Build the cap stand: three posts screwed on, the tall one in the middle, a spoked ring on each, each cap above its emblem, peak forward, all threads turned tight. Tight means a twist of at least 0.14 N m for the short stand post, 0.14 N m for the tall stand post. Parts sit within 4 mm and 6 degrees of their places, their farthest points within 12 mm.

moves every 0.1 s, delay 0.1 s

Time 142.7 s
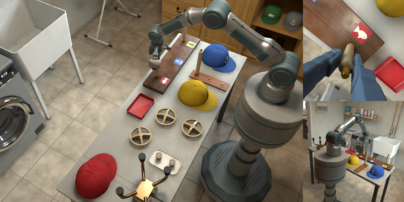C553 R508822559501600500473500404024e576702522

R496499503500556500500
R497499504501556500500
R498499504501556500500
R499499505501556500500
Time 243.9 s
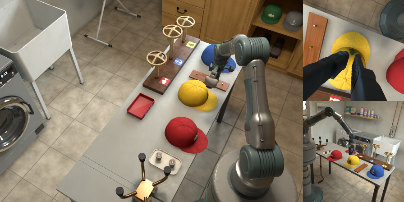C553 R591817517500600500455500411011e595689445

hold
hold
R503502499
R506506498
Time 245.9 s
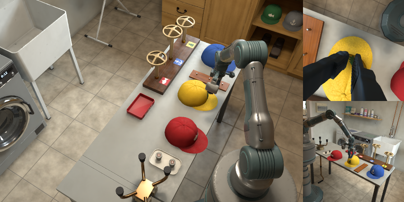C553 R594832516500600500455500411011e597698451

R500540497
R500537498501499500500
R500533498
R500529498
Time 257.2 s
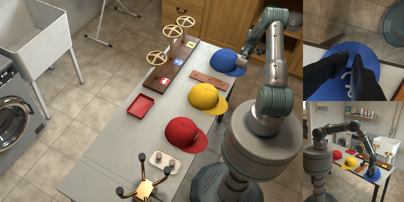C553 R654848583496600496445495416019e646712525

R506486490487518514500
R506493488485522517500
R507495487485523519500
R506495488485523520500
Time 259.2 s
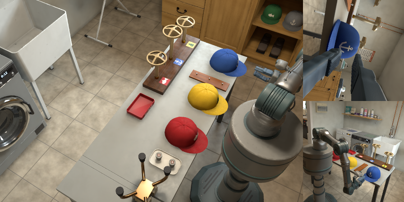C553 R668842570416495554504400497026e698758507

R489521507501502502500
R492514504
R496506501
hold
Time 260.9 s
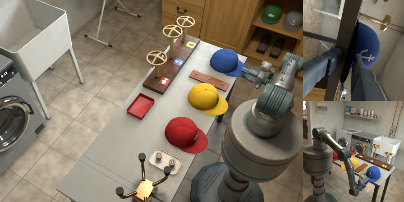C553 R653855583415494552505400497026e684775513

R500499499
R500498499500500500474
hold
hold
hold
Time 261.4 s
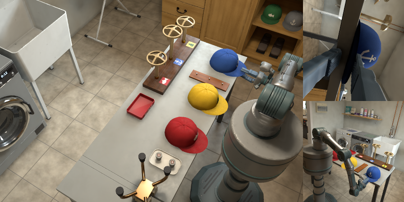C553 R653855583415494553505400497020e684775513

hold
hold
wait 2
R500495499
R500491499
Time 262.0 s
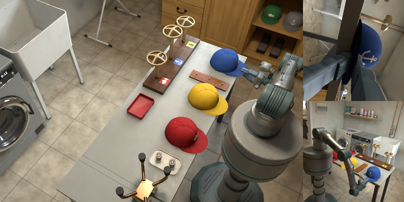C553 R653855583415494553505400497005e684774513

R499483499
R498475500500500500500
R494465502
R490458504
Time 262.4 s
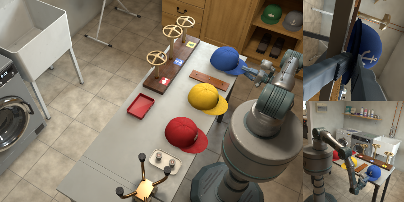C553 R652848583415495553504400498005e685763515

R486452507
R484449508
R482447509
R482446509
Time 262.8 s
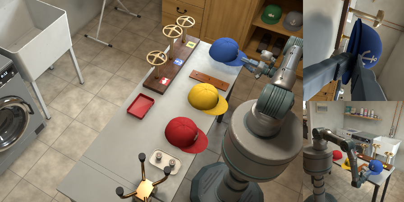C553 R646829586415495553504400498004e681743519

R482446509
R481447508
R478450505
R473455501
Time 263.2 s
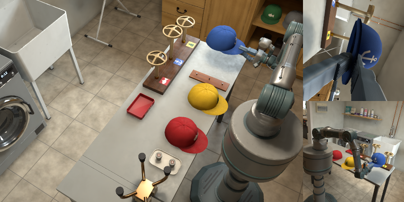C553 R638808591415495553504400498004e674723520

R466462494501499501500
R460467489502499502500
R455471486
R453473484501498502500
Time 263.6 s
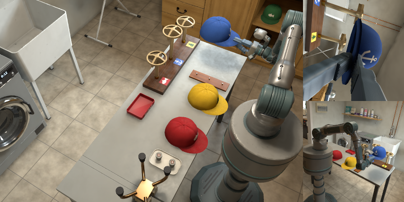C553 R623793589415494553505400497004e663709519

R452474482
R453474482501498502500
R453473482
R453474483502498501500
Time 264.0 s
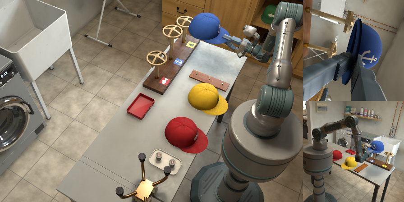C553 R603783582415492551507400496004e650698518

R456476484502498501500
R462479486
R472483489501499502500
R482488492
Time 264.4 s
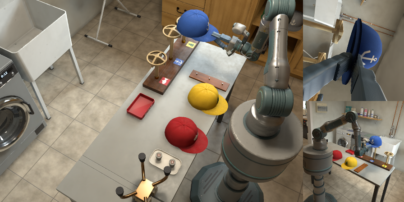C553 R586774577414490550508400495004e638690515

R492494495
hold
hold
hold
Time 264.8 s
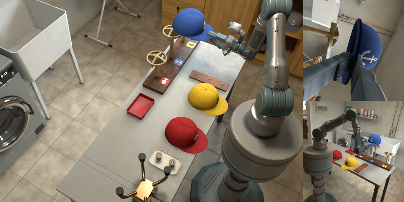C553 R583772576414489549509401494004e637689515

R494499502
R487500506
R476502513500501500500
R468504517
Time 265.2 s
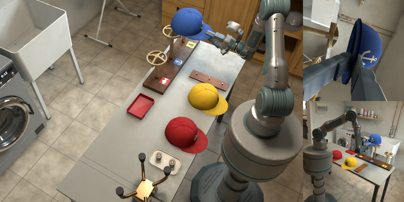C553 R578773579414489550509401495004e633690516

R465508519
R467514517500501501500
R476522513
R484528508500501500500
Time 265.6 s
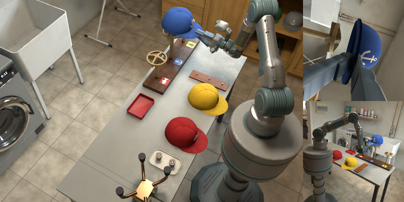C553 R564779587414489550510401495004e623698520

R491533504
R493535502
R494534501
R495529501
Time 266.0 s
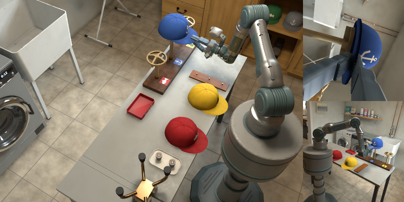C553 R561793589414489551509401495004e620711525

R497521500
R498513499
R499505499
hold
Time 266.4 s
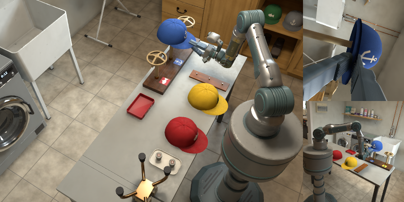C553 R560800589414490551509401495004e619717527

hold
hold
R500500499
R500502499
R499506498
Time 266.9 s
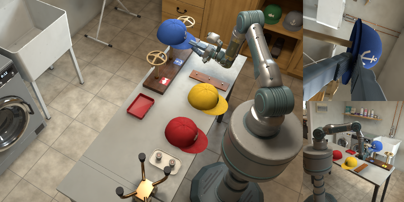C553 R560801590414490551509401495004e619718527

R499508498
R499509498
R500508499
R500505498
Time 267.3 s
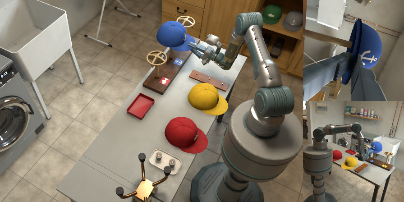C553 R559805589414490551509401495004e618722528

R500502498
R500500498
hold
hold
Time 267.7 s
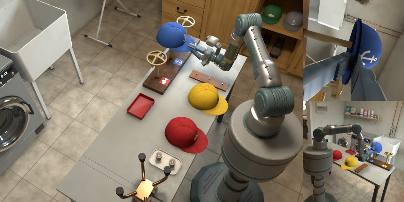C553 R559807589414490551509401495004e618723529

R500499499500500500514
hold
hold
hold
hold
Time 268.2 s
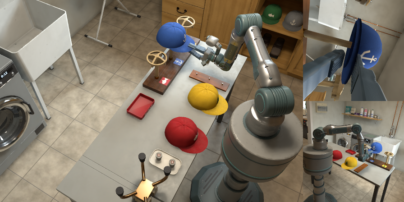C553 R559807589414490551509401495020e618723529

hold
R504498496
R509497493
R516496489
R522495486
R528493482
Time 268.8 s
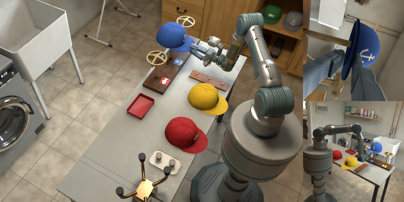C553 R564806587415490551509401495020e623721529

R532492478501500500506
R535495473
R536499470500500500500
R537503467499501499500
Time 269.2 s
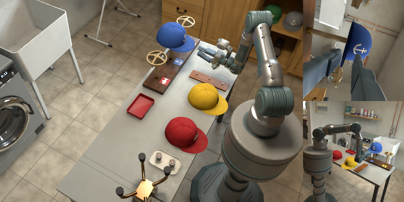C553 R577804577415490551508401495026e634718528

R537506465
R536508464500500499500
R536509464500500499500
R533508467
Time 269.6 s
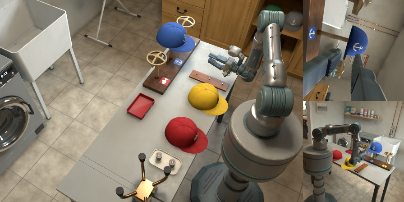C553 R592808563415492553507400496026e649719527

R530507470500500499500
R522505478
R514503485
R506501492
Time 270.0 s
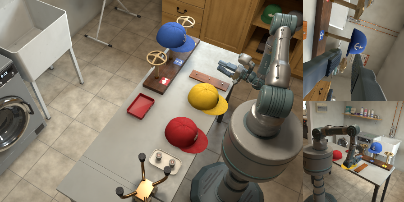C553 R603810553416493553506400496026e661721525

hold
hold
hold
B497502500
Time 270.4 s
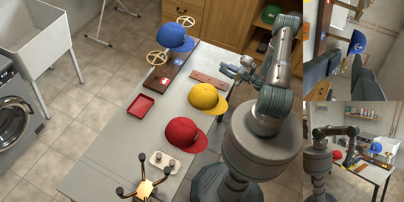C553 R604811552415493553506400496026e661722525

B489507500
B477514500
B466521500
B456527500
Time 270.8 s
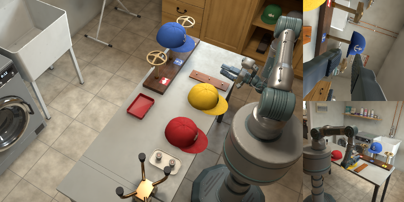C553 R607811543415493553506400496026e665721515

B449531500
B445534500
B445534500
B447533500
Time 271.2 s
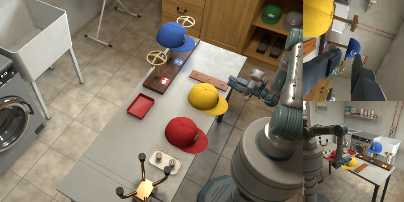C553 R615811518415493553506400496026e672722491

B452529500
B460525499
B470518499
B482511500
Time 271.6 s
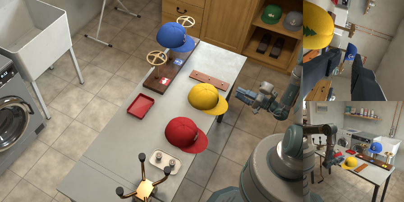C553 R621811499416493553506400496026e677722472

hold
hold
hold
R499498498500500500500
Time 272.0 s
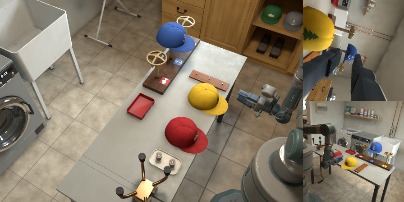C553 R621811498416493553505400496026e678722470

hold
R501498497
hold
hold
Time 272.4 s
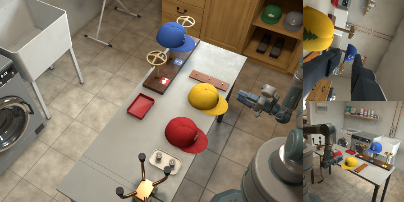C553 R621811497416493553506400496026e678722470

hold
R500504499
R500511499
R500521499
R500530500
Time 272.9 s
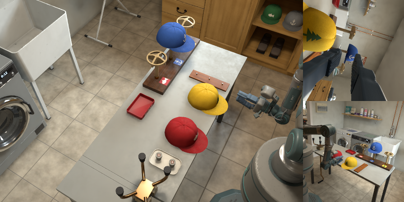C553 R621816497416493553506400496026e678726471

R500537500
R500541500
R500543500499499499500
R500543501
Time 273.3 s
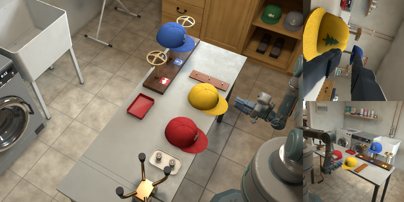C553 R621833498415493552506400496026e679743473

R500540501
R500535500
R500526500
R500516499
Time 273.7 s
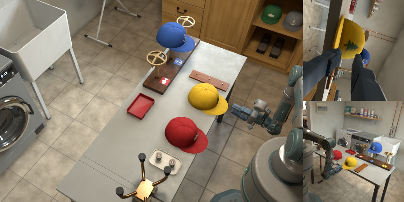C553 R621847499415493552506400496026e678758472

R500507499
R500501499500500500500
hold
hold
R498501499
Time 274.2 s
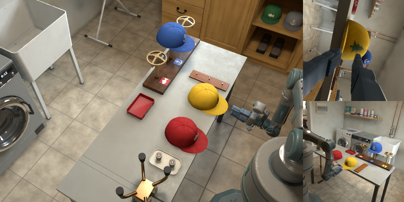C553 R621850499415493552506400497026e678760472

R495505499500501500500
R489508501
R484509504500501499500
R480507508500501499500
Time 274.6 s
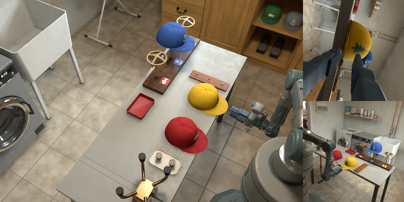C553 R618852499415493553506400497026e674763473

R479504509
R483503508
R488503506
R494503503
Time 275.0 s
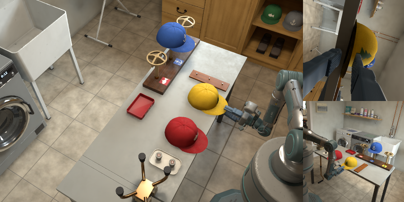C553 R610855504416494553505400497026e665765474

R497502501
hold
hold
R500498499500500500474
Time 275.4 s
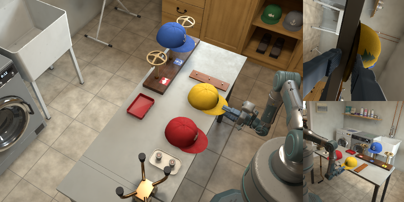C553 R609856504416494553505400497026e664766475

hold
hold
hold
hold
hold
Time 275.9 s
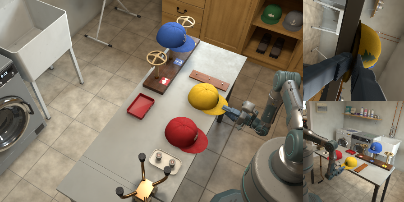C553 R609856504416494553505400497004e664766475

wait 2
R500495499
R500491499
R500484499
R500477498
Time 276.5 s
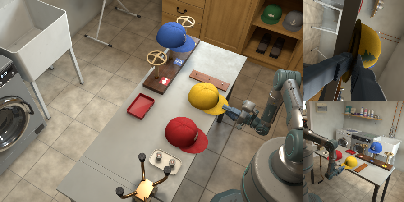C553 R609853504416495553505400497004e664762475

R500467499
R501460501501500501500
R502456506
R503455512
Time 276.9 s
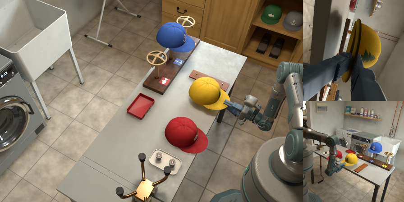C553 R609838506416495554504400497004e665748476

R505456522
R507459530501499501500
R508462535502499502500
R509463536
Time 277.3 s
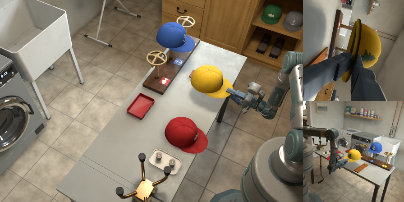C553 R612822517415494553505400496004e665732475

R509463537
R509462537501500501500
R509462537
R509463537502500501500
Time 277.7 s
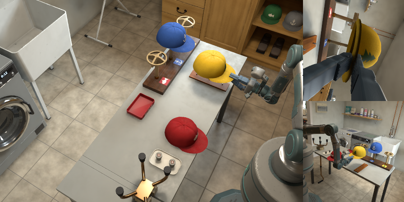C553 R616807533415492552506400496004e666721473

R509463537
R509464536501499501500
R508465533
R507469529501500501500
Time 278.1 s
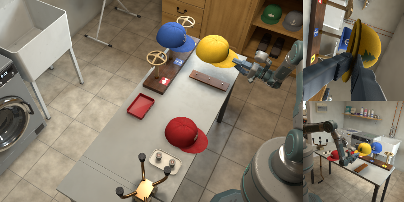C553 R619793548414491551507400495004e666715471

R505476521
R504485513
R502492506
R501496501501500501500
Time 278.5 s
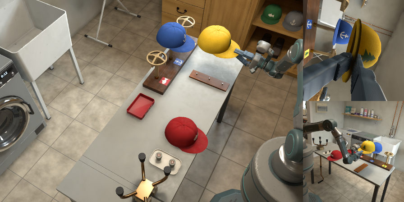C553 R621786555414491551507400494004e666714470

hold
hold
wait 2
B502498500
B510493500
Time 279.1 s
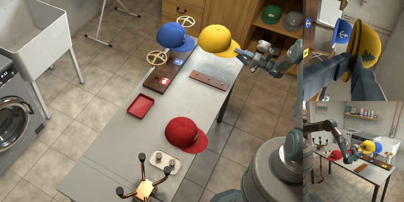C553 R621786555414490551508401494004e666714471

B520485500
B531477500
B540470501
B547465501
